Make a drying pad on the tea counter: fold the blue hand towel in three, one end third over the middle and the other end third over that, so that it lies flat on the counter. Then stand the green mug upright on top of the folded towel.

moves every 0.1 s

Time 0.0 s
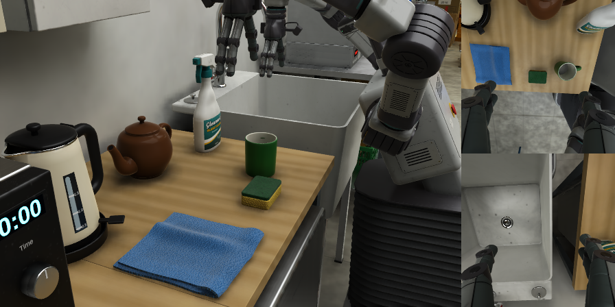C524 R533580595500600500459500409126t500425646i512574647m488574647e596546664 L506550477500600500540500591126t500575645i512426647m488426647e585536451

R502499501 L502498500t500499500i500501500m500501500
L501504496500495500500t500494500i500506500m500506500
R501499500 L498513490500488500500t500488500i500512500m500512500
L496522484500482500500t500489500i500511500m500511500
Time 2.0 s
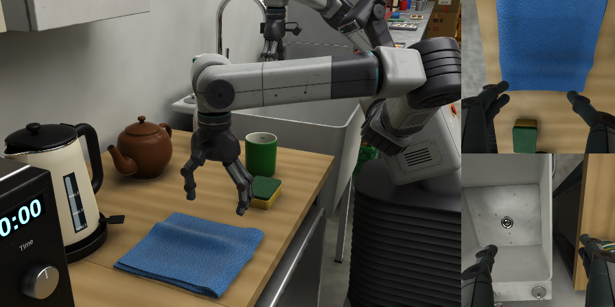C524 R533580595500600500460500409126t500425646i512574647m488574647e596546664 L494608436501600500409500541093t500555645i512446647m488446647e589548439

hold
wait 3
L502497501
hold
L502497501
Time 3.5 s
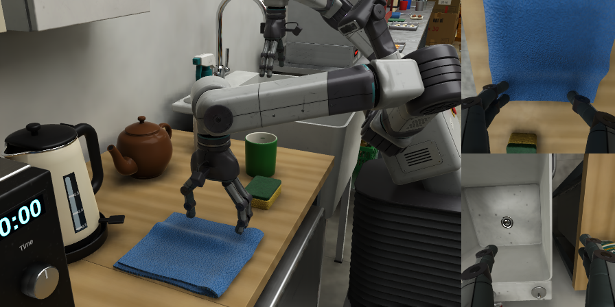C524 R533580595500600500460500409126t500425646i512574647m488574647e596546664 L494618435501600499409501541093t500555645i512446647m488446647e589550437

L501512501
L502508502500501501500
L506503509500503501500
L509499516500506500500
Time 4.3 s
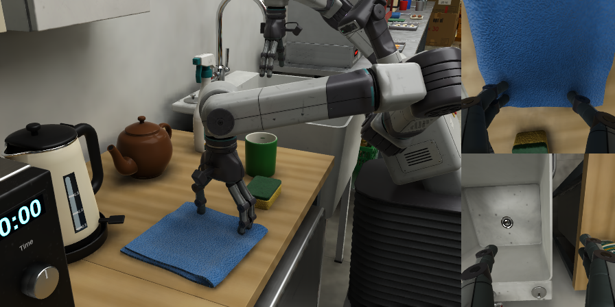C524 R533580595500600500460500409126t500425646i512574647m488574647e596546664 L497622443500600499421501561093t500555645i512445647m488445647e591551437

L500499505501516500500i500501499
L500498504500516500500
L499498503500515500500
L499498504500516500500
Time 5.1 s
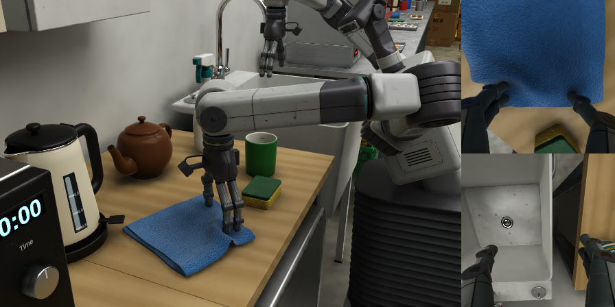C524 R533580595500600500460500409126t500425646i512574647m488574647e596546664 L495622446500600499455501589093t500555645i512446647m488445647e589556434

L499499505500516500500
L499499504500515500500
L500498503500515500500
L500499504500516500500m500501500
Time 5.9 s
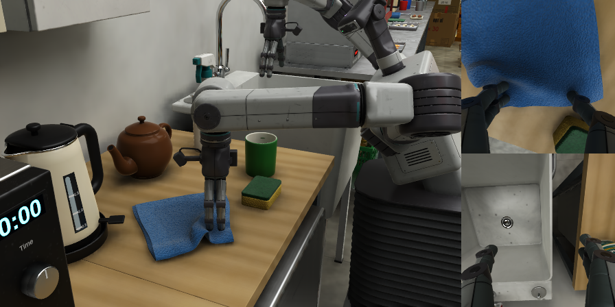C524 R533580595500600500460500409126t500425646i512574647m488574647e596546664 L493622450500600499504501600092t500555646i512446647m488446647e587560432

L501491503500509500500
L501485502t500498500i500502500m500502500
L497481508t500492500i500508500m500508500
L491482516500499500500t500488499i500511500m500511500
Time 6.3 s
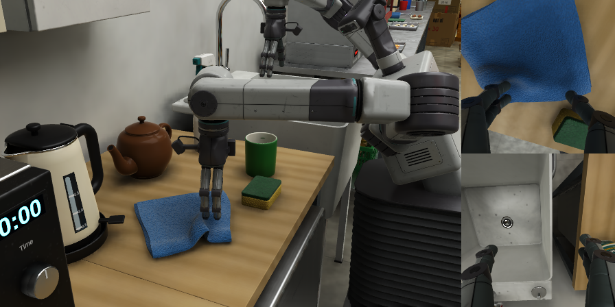C524 R533580595500600500460500409126t500425646i512574647m488574647e596546664 L492616452500600499509501600083t500551646i512451647m488451647e586559432

L484489525500498500500i500511500m500512500
L480496533500497500500t500494500i500511500m500512500
L479499535501497500500t500496500i500512500m500512500
L481498532501497501500t500495500i500512500m500512500e469498512
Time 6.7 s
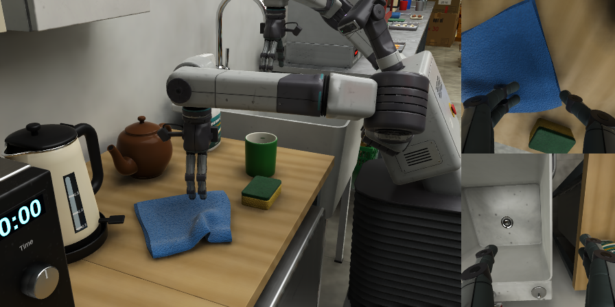C524 R533580595500600500460500409126t500425646i512574647m488574647e596546664 L483615466501600500505500600061t500543646i512464647m488465647e574560435

L484498527t500493500i500512500m500512500
L488498523500498501500t500489500i500511500m500507500
L492498517t500488500i500506500m500506500
L494498512t500488500i500504500m500504500
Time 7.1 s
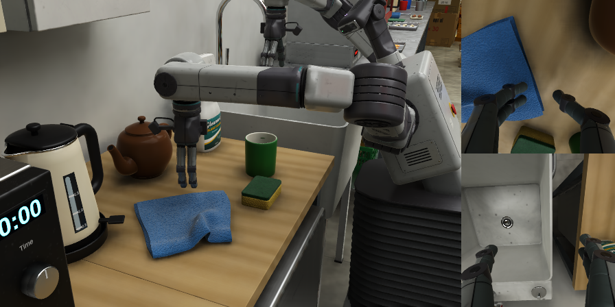C524 R533580595500600500460500409126t500425646i512574647m488574647e596546664 L477615475500600499503501600038t500530646i512475647m488475647e566558439

L497498507t500488497i500511497m500511497
Lt500498500i500501500m500502500
Lt500499500
Li500496501
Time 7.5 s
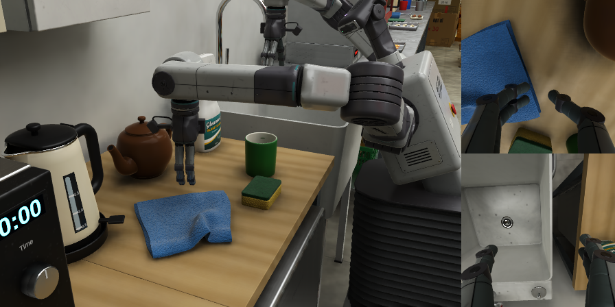C524 R533580595500600500459500409126t500425646i512574647m488574647e596546664 L476614476500600500503500600029t500525645i512478647m488478647e565557440

hold
Lm500499500
L502498499
hold
hold
L502498500
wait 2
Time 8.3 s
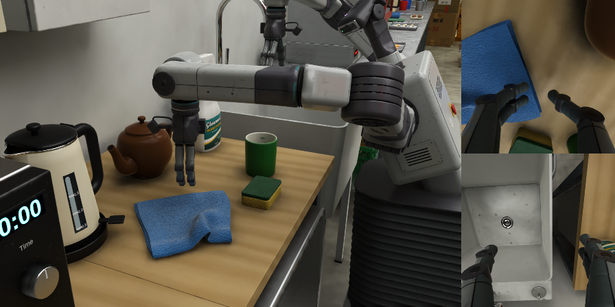C524 R533580595500600500460500409126t500425646i512574647m488574647e596546664 L477614475500600500503500600030t500524645i512477647m488477647e565557440

L500498492500497500500t500506500i500494500m500494500
L498498483500494500500t500511500i500489500m500488500
L495498475500493500500t500516500i500484500m500484500
L494498471500492500500t500517500i500482500m500482500
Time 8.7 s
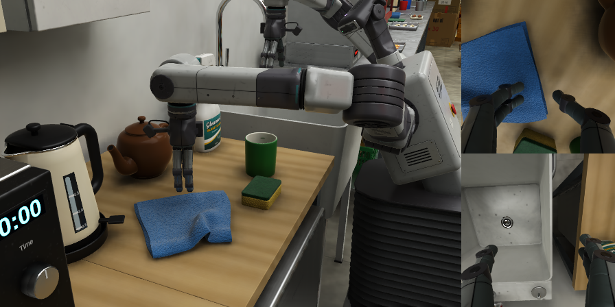C524 R533580595500600500460500409126t500425646i512574647m488574647e596546664 L475615469500600500496500600050t500534645i512467647m488467647e566558439

L494497469500491500500t500515500i500485500m500485500
L494498468500490500500t500509500
L494498468499490500500
L494498469499490500500
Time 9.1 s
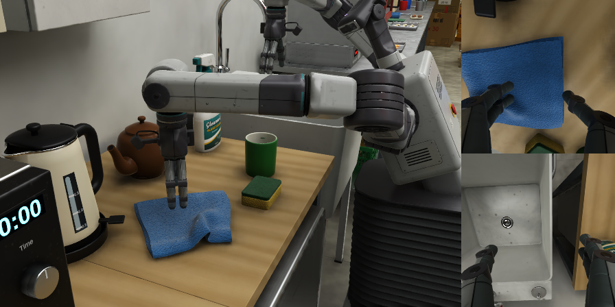C524 R533580595500600500460500409126t500425646i512574647m488574647e596546664 L472614455500600500481500598078t500548645i512453647m488453647e565560439

L494497469499491500500
L494499470499491500500
L496505478499493500500
L498510486500496500500
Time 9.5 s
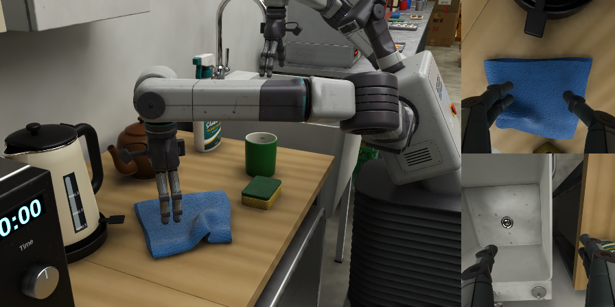C524 R533580595500600500460500409126t500425646i512574647m488574647e596546664 L469615443501600499470501595079t500548645i512453647m488453647e563561439

L500511494500498500500
L502511498
L502509500
L502506502500501501500
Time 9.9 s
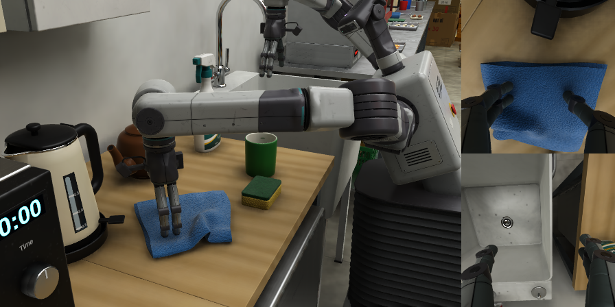C524 R533580595500600500460500409126t500425646i512574647m488574647e596546664 L468621441501600500467501594079t500548645i512453647m488453647e563563438

L500503507500506501500
L497500512500511500500
L495499515500514500500
L495499515500514500500
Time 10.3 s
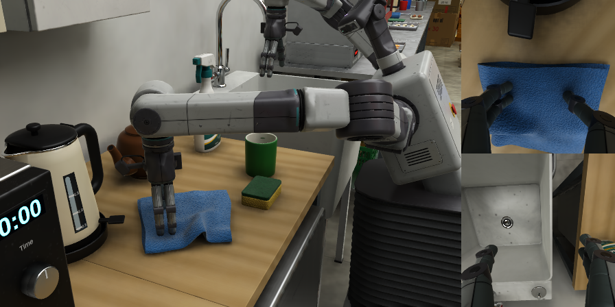C524 R533580595500600500460500409126t500425646i512574647m488574647e596546664 L467622445501600499481501598079t500548645i512452647m488452647e561564438

L496499515500513500500m500501500
L497497514500512501500
L499490509500508501500t500501500
L502483505t500498500i500503500m500503500
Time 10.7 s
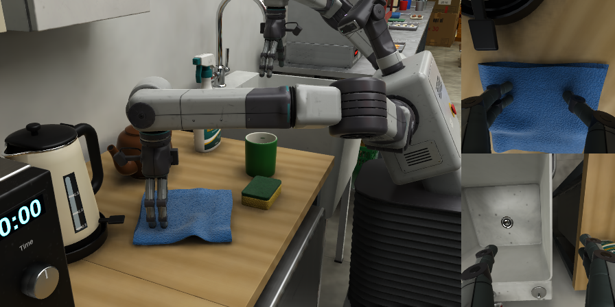C524 R533580595500600500459500409126t500425646i512574647m488574647e596546664 L464621450500600499497501600079t500548645i512452647m488452647e559563440

L508480511501500500500t500492500i500508500m500508500
L514482521501499500500t500489500i500512500m500512500
L520489530t500490500i500512500m500512500
L522495535500498500500t500489500i500512500m500512500
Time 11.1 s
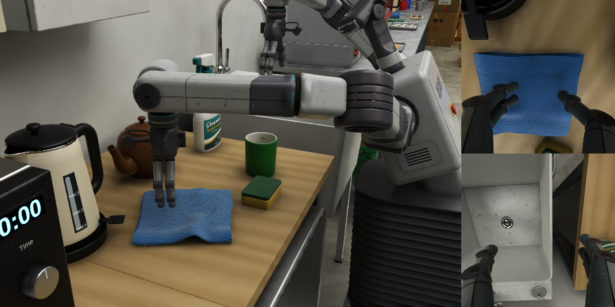C524 R533580595500600500460500409126t500425646i512574647m488574647e596546664 L468615456500600500497500600062t500540645i512461647m488461647e562560440

L521498533t500489500i500512500m500512500
L518499527501498500500t500488500i500511500m500511500
L513498519t500488497i500510498m500510498
L510498514t500499500i500502500m500502500
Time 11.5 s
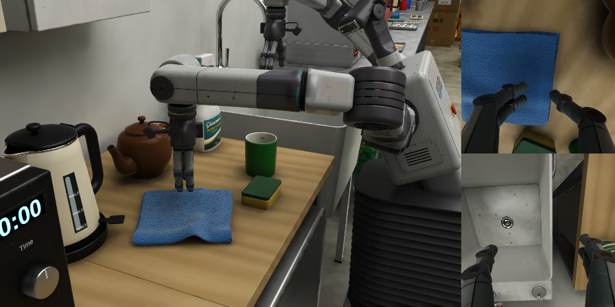C524 R533580595500600500460500409126t500425646i512574647m488574647e596546664 L476615469500600500494500600035t500527645i512475647m488475647e566559439

L506498508t500497499i500503499m500503499
Lt500487496i500510497m500510497
Lt500500501i500500501m500500501
Li500497501m500497501
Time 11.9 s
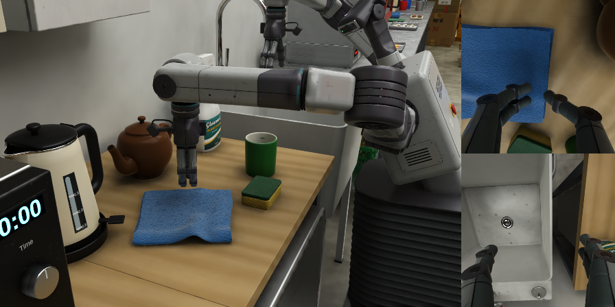C524 R533580595500600500460500409126t500425646i512574647m488574647e596546664 L477615472500600500494500600018t500517643i512482645m488482645e566558439

L502499501
L501503505498501500500
L501508508495502500500
L501511509495502500500
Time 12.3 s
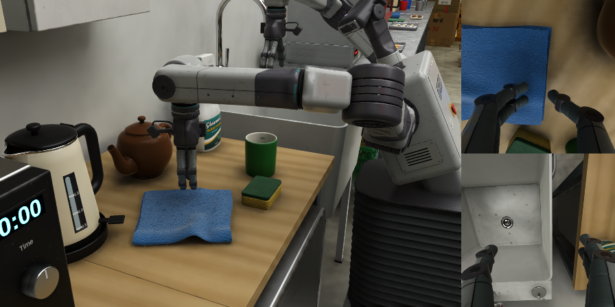C524 R533580595500600500460500409126t500425646i512574647m488574647e596546664 L477617474501600497495503600030t500524646i512477646m488477646e565557440

L501511507497502500500
L501509503
L502507501t500497500i500502500m500502500
L502503499500500501500t500495500i500504500m500504500
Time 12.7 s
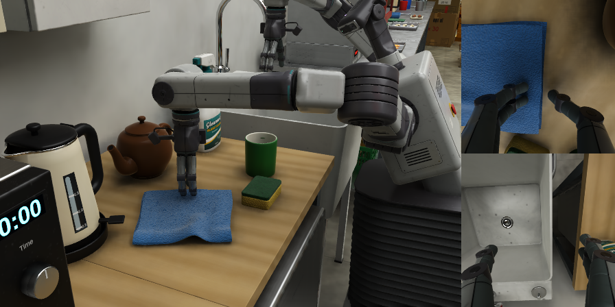C524 R533580595500600500460500409126t500425646i512574647m488574647e596546664 L477622476501600494497506600030t500524646i512477646m488477646e564558441

L502499497t500495500i500504500m500504500
L502498497t500495500i500504500m500504500
L502498497t500495500i500504500m500504500
L502498496501500500500t500495500i500504500m500504500
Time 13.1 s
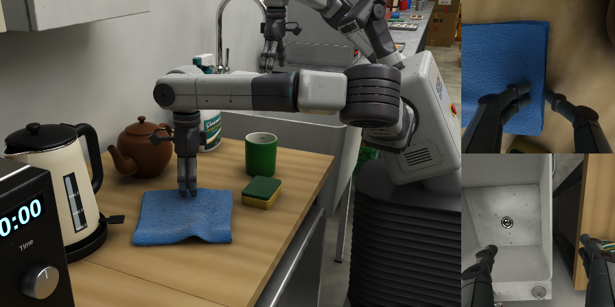C524 R533580595500600500460500409126t500425646i512574647m488574647e596546664 L477622474500600494497506600018t500517646i512482646m488482646e564558440

L502498496504500500500t500495500i500504500m500504500
L501498496506500500500t500495500i500504500m500504500
L501498496506500500500t500495500i500505500m500504500
L502497496507500500500t500494500i500505500m500505500
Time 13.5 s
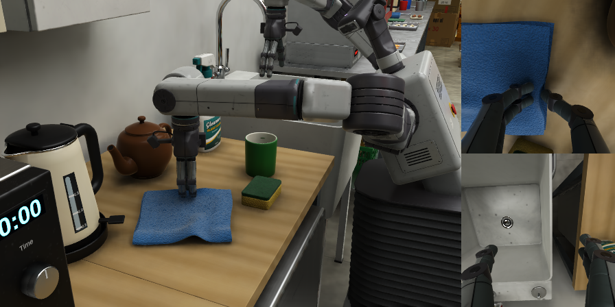C524 R533580595500600500460500409126t500425646i512574647m488574647e596546664 L477622473500600501497499600009t500512646i512486647m488486646e566562437

L502497497506500500500t500494499i500505500m500505500
L502498498504500500500t500494499i500505500m500505500
L502499500t500494500i500505500m500505500
Lt500494500i500506500m500505500
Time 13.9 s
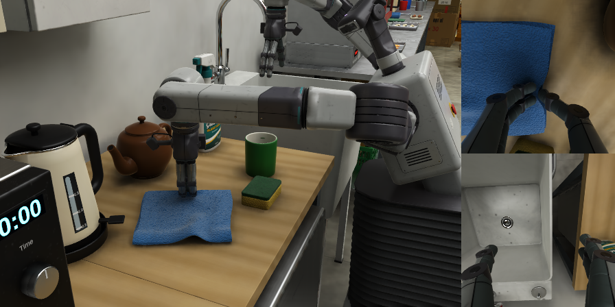C524 R533580595500600500460500409126t500425646i512574647m488574647e596546664 L477621472500600508497492600002t500508647i512489648m488490647e567564436

L502498500t500499499i500507499m500506500
L502495497501500500500i500506498m500506499
L502491493502500501500i500504498m500506499
L502487491503500501500t500492498i500506498m500502499
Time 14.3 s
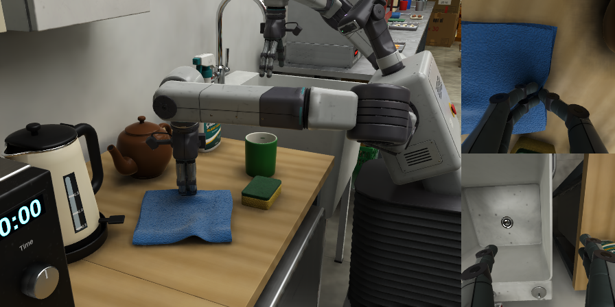C524 R533580595500600500460500409126t500425646i512574647m488574647e596546664 L477620471500600509497491600000t500509646i512492647m488496647e568565435

L502484490503500500500t500489496i500507497m500504498
L502484489502500500500t500486494i500509496m500506496
L502486491502500500500i500508496m500507496
L502491495
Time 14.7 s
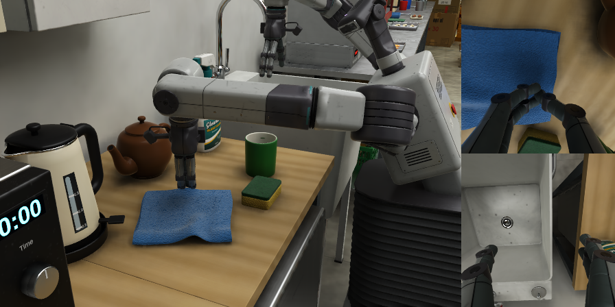C524 R533580595500600500460500409126t500425646i512574647m488574647e596546664 L477614466500599513497486599000t500503645i512496646m488497646e569565434

Li500507497
L502498500
Lt500495497i500504498m500504498
Li500504499
hold
Lt500498499i500502499m500502499
Lt500499500i500501500m500501500
Lt500499500
Lt500499499m500501500
Lt500500499i500501499m500500499
hold
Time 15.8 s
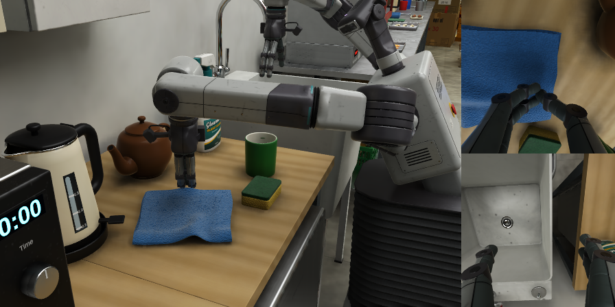C524 R533580595500600500460500409126t500425646i512574647m488574647e596546664 L477613466500599514497486599000t500505645i512496646m488496646e569565434

Lt500498499i500501499m500502499
L501498501
L501500505497500500500t500502500i500497500m500497500
L502503510494500500500t500512501i500488501m500488501
L502503513493500500500t500518501i500483501m500482501
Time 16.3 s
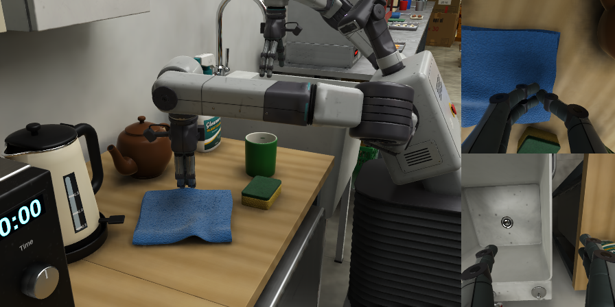C524 R533580595500600500460500409126t500425646i512574647m488574647e596546664 L477614467500599511497489599000t500506645i512494646m488495646e568563436

L502503513494499500500t500516501i500485501m500484501
L501503512494499500500i500491500
L502504512493500500500t500504500
L502504511493500500500
